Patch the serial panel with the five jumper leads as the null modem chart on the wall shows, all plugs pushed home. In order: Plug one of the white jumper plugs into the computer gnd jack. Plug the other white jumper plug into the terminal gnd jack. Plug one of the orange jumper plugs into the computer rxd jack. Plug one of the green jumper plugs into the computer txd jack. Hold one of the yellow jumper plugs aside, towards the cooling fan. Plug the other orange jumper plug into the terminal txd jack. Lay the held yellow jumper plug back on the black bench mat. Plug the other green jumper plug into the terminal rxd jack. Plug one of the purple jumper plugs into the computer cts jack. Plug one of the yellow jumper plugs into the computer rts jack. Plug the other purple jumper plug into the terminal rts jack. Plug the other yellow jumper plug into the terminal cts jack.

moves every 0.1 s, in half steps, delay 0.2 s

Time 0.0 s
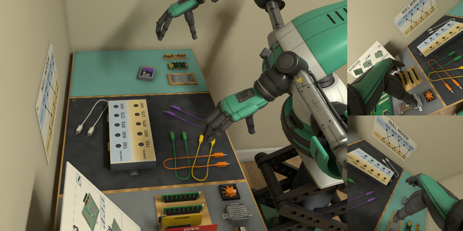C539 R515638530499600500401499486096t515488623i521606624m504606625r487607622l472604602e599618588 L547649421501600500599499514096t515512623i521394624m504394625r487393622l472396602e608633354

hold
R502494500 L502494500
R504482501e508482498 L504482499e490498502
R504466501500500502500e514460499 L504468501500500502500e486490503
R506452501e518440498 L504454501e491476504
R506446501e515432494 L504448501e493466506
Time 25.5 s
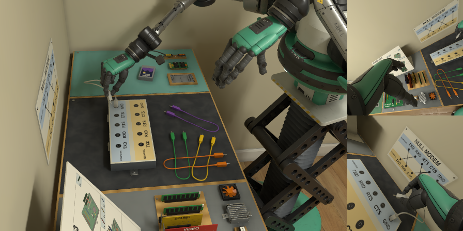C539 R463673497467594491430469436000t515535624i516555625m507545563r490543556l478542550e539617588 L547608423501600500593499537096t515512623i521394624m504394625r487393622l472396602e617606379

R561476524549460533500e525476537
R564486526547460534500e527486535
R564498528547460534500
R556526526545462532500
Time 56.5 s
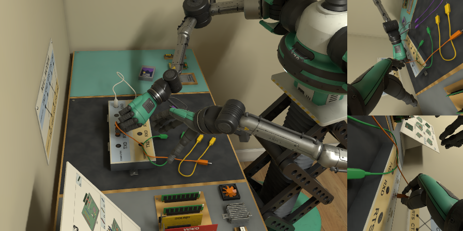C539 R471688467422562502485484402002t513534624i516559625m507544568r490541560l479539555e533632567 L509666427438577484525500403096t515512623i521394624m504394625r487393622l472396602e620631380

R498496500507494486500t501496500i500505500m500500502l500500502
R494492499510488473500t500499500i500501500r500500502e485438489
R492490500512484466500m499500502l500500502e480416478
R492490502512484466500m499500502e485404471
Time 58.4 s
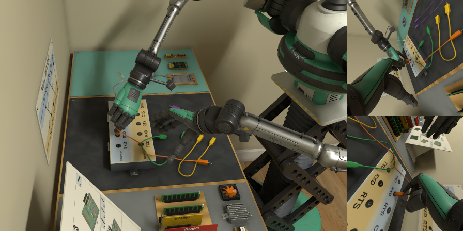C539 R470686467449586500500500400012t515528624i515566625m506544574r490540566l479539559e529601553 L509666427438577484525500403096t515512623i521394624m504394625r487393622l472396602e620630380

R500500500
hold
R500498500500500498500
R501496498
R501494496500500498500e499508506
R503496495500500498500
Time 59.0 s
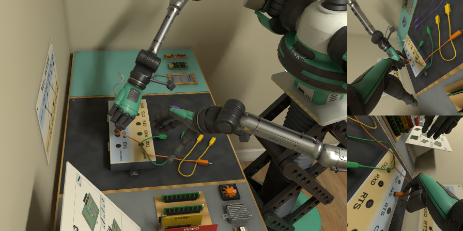C539 R470686467449586500500500400012t515528624i515566625m506544574r490540566l479539559e529601553 L509666427438577484525500403096t515512623i521394624m504394625r487393622l472396602e620630380

hold
hold
hold
hold
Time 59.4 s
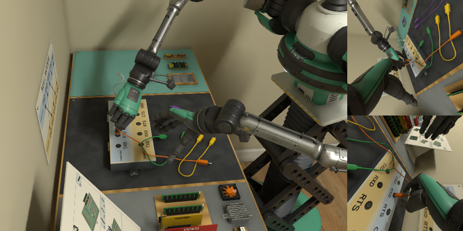C539 R470685467450587500500500400012t515528624i515566625m506544574r490540566l479539559e529602554 L509666427438577484525500403096t515512623i521394624m504394625r487393622l472396602e620631380

hold
Ri499500501
Rt500503500i500498500
Rt499505500i500495500
Ri501493500
Rt500505500
Rt500504500i500495500
Rt500504500i500494500
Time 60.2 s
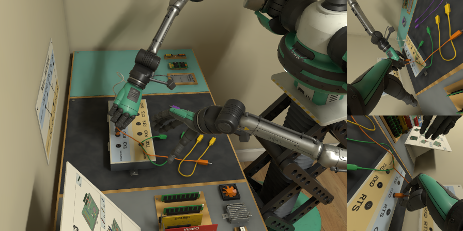C539 R470685466450587500500500400005t515532624i516561626m506544574r490540566l479539559e529602554 L509666427438577484525500403096t515512623i521394624m504394625r487393622l472396602e620631380

Rt500504500i501494500
Rt500506498i501493498
Rt502520493i504480492m500500497r500500497l500500498
Rt504531486i506469484
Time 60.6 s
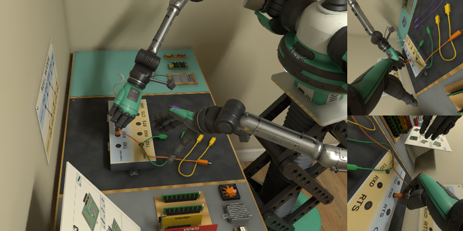C539 R470685466450587500500500400001t515535625i516557627m506544574r490540566l479539559e529602554 L509666427438577484525500403096t515512623i521394624m504394625r487393622l472396602e620631380

Rt504534484i506467482m500500497r500500497l501500497
Rt506531485m500500497r500500497
Rt505525489i503476487m500500497r500500497l501501498
Rt504517493i503485493m500500497r500500497l500500498
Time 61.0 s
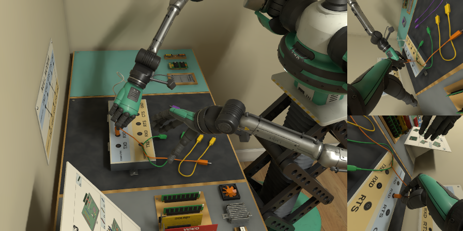C539 R471684466450587500500499400000t514542623i518548624m506544571r490540563l479539557e529602554 L509666427438577484525500403096t515512623i521394624m504394625r487393622l472396602e620631380

Rt504512496i502490496m500500497r500500497l500500498
Rt503507498i500495498r500501498l500501498
Rt503504499i500497499m500500499r500501500l500501500
Rm500500502r500501501l500500501
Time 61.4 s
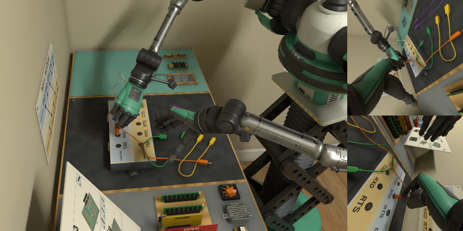C539 R471684466450587500500500400000t513541623i518549624m506544567r490540560l479540554e529602554 L509666427438577484525500403096t515512623i521394624m504394625r487393622l472396602e620631380

R492504502r500500502l500499502
Rm500500503
Rl500500501
Rr500500501
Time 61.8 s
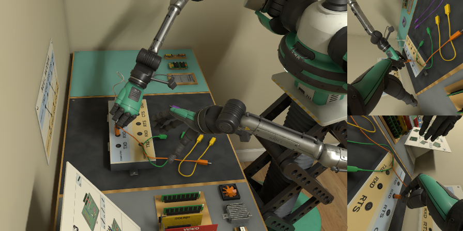C539 R471684466450587500500500400000t513540623i517550625m506544569r490541561l479540555e529602554 L509666427438577484525500403096t515512623i521394624m504394625r487393622l472396602e620631380

hold
Rl501500501
hold
Rt502505499i500497499
Rt502499500i500502500m500500502r500500501l500500501
Rt502492501i499510501m500499503r500500502l500500502
Rt501488501i498514501m500500504l500499502
Rt500488501i498514501r500500502l500500502
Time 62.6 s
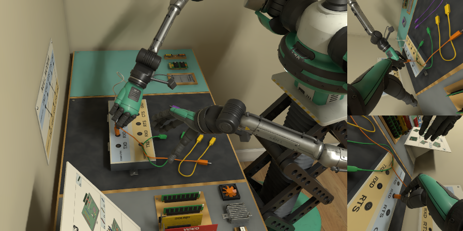C539 R471684466450587500500500400000t515539624i517552625m506544572r490541563l479540557e529602554 L509666427438577484525500403096t515512623i521394624m504394625r487393622l472396602e620631380

Rt499492500i498511500r500500502l500500501
Rt500498500l500500501
Ri499506500
hold
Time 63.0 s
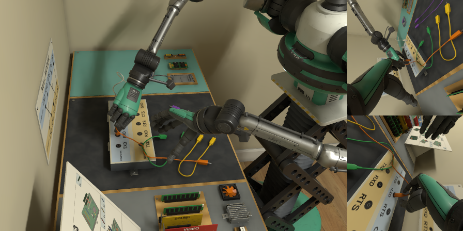C539 R470685467450587500500500400012t515528624i515566625m506544574r491541566l479539559e529602554 L509666427438577484525500403096t515512623i521394624m504394625r487393622l472396602e620631380

R500502500t500501500i500503500
Ri500501500e499508502
R500502500
Ri500500501
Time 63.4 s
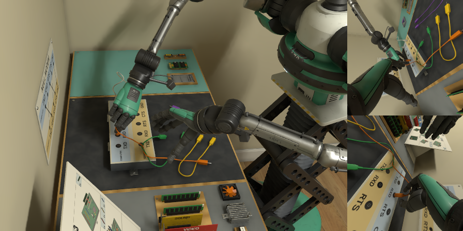C539 R470685467450587500500500400012t515529624i515568625m506544574r491541566l479539560e529603554 L509666427438577484525500403096t515512623i521394624m504394625r487393622l472396602e620631380

hold
Ri500499500
Rt500504500i500496500
Rt500505500i500494500
hold
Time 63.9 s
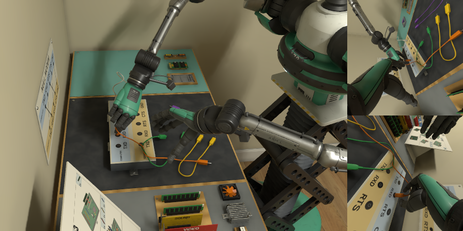C539 R470686467450587500500500400010t515529624i515566625m506544574r491541566l479539560e529603554 L509666427438577484525500403096t515512623i521394624m504394625r487393622l472396602e620631380

Rt500504500i501494500
Rt500504500i501494500
Rt500503499i501495499
Rt500509498i501490497m500500498r500500499l500500499
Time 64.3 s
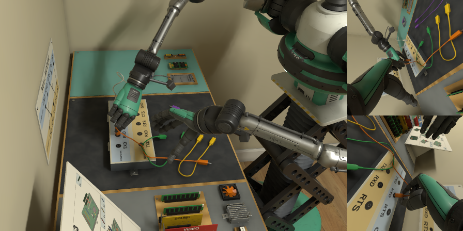C539 R470685467450587500500500400003t515534625i516560626m506544574r491541566l479539560e529603554 L509666427438577484525500403096t515512623i521394624m504394625r487393622l472396602e620631380

Rt500510497i501490496r500500498l500500498
Ri501491497m500500497
Rr499500498
R500500500l501500499
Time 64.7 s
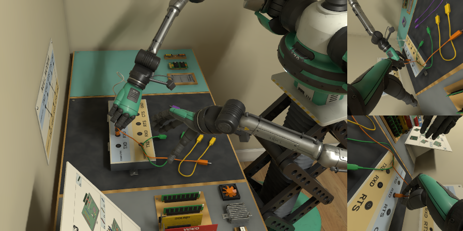C539 R470685467450587500500500400001t515535624i516557625m506544572r491541564l478539558e529603554 L509666427438577484525500403096t515512623i521394624m504394625r487393622l472396602e620631380

Rt501508498
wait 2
Ri501493498
Rt501503499i501498499m500499500r500500501l500500501
Rt501497500i500504500m500500502r500500502l500500502
Rt500494500i499507500
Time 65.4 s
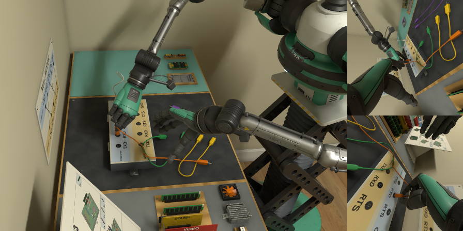C539 R470685467450587500500500400001t515535625i516558625m506544571r490540563l479539557e529603554 L509666427438577484525500403096t515512623i521394624m504394625r487393622l472396602e620631380

Rt500494500i498507500m500500502r500500502l500500502
Ri499506500
Ri499504500
hold
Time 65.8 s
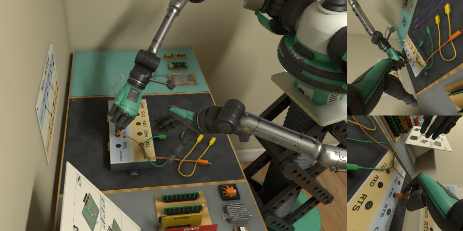C539 R470686467450587500500500400009t515530625i515563625m506544574r490540566l478539559e529603554 L509666427438577484525500403096t515512623i521394624m504394625r487393622l472396602e620631380

hold
Re499510506
R500496500
hold
hold
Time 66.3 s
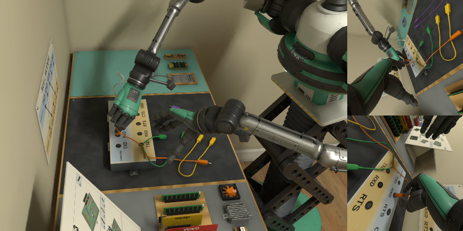C539 R470685467450587500500500400011t515529624i515565625m506544574r490540566l478539560e529604555 L509666427438577484525500403096t515512623i521394624m504394625r487393622l472396602e620631380

R501500498
Ri500501501
Rt500505500i500497501
Rt500506500i500496500
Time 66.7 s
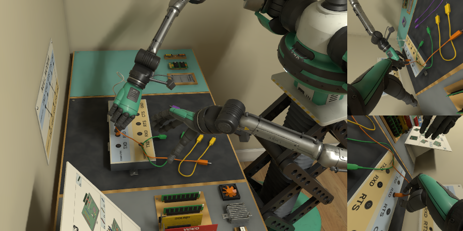C539 R470685467450587500500500400011t515529624i515565625m506544574r490540566l478539560e529604555 L509666427438577484525500403096t515512623i521394624m504394625r487393622l472396602e620631380

Ri501493500
Rt500505500i501493500
Rt500505500i501494500
Rt501503499i501495499
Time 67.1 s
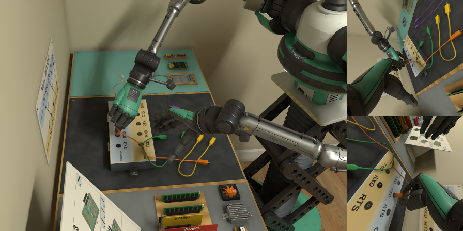C539 R470685466450587500500500400003t515534625i516561626m506544574r490540566l478539560e529604555 L509666427438577484525500403096t515512623i521394624m504394625r487393622l472396602e620631380

Rt502517494i503482493m500500499r500500498l501500498
Rt503528488i505471487m500500497r500500497
Rt504533484i506467482l501500497
Rt504532485i506468483m500500497r500500497l501500497
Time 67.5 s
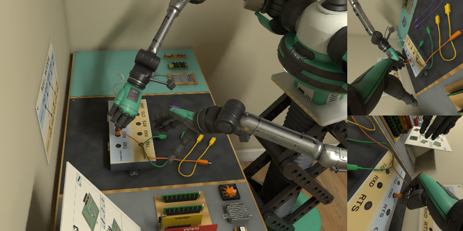C539 R470685466450587500500500400000t515536624i516556626m506544573r490540565l479539559e529604555 L509666427438577484525500403096t515512623i521394624m504394625r487393622l472396602e620631380

Rm500500497r500500497
Ri506470483m500500497l501500498
Rm500500497r500500497l500500498
hold
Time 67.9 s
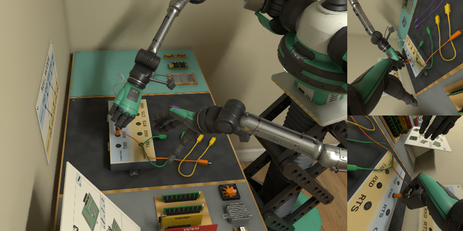C539 R470685466450587500500500400000t513539624i516554625m506544568r490540561l479539555e529604555 L509666427438577484525500403096t515512623i521394624m504394625r487393622l472396602e620631380

Rm500500497r500501497l500500498
hold
Rm500500497r500501498l500501498
R500504502
R499510504e499514506
R499514504i506470483m500501498r500501499l500501499e500518508
R499520506e500520508
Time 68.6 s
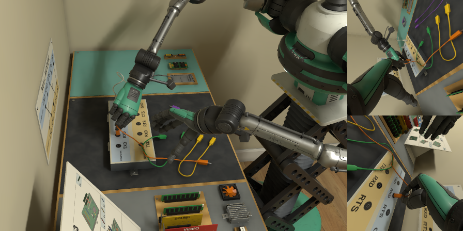C539 R470685466450587500500500400000t513538624i516554625m506544564r490541557l478540552e529605555 L509666427438577484525500403096t515512623i521394624m504394625r487393622l472396602e620631380

R499522506e499520504
R498526509r499501499l500501499
R498522507
R498526509
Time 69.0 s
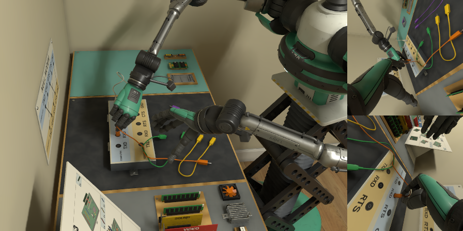C539 R470686466450587499500499400000t512539624i517554625m506545563r490542557l478541551e529608557 L509666427438577484525500403096t515512623i521394624m504394625r487393622l472396602e620631380

R498526509
R498526509
hold
hold
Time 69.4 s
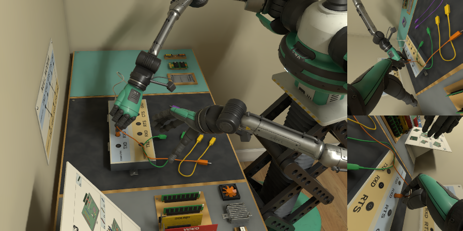C539 R470687467449586499500498400000t511539624i516554625m506545563r489543556l478542551e529608557 L509666427438577484525500403096t515512623i521394624m504394625r487393622l472396602e620631380

hold
Li499500500m500513500r500505501
Li497500500m500539491r500528499l501515506
Li495500500m501557468r501560478l505546502
Li495500500m502548453r502560452l507564478
Lm502525459r503536447l506549454
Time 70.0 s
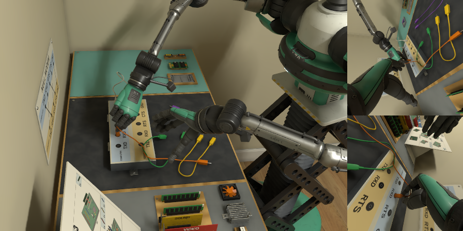C539 R470687467449586499500498400000t511539624i516554625m506545563r489543556l478542551e529608557 L509666427438577484525500403090t515512623i519394624m504420622r487410622l473404606e620631380

Lm501506478r502509465l503521458
Ll500502477
Lm500500498l500499493
Lr500500499l500499497
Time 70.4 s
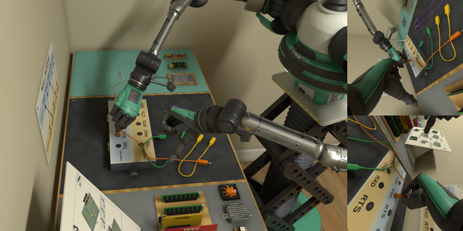C539 R470687467449586499500498400000t511539624i516554625m506545563r489543556l478542551e529608557 L509666427438577484525500403072t515512623i515395624m506456576r490460568l478462565e620631380

Ri506470484 Lt500497501i500508502r500500499l501499498
R498518507t506521491i504479490m500500502r500500502l501499501 Lt500492502i500514502
R499510504t505503498i501498497m500499504r501498507l501498506 Lt500489501i500516501
R499506502t504489501i499511500m500498509r501498506 Lt500488501i500512500
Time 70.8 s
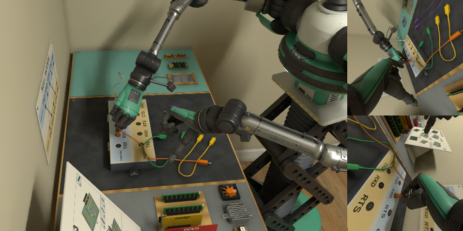C539 R470686467449586499500499400000t511539624i516555625m506545563r489543556l478542551e529608557 L509666427438577484525500403066t515510624i515402625m506456575r490460566l479461560e620631380

R500500500t504487501i499513500m500499506r500498508l501498507 Lt500490500i500510500
R502496500t503486501i498513501 Lt500490500i500512500
R501490498t501493500i499510500m500500502r500500502 Lt500490500i500512500
R510480500t500499500i499507500m500500502r500500501l500500501 Lt500490500i500511500
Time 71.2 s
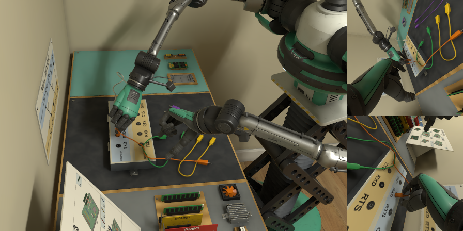C539 R470687467450587500500500400012t515527624i515566625m507544570r490540565l479539558e529608557 L509666427438577484525500403044t515496625i515417626m506456575r490460566l479461560e620631380

R519466504 Lt500491500i500511500
R527448518499494504500m500500502 Lt500491500i500505500
R530438538498486507500i499501501m500500502e517460562 Lt500491500i500505500
R521448571497476513500i500499501e525476589 Lt500490500
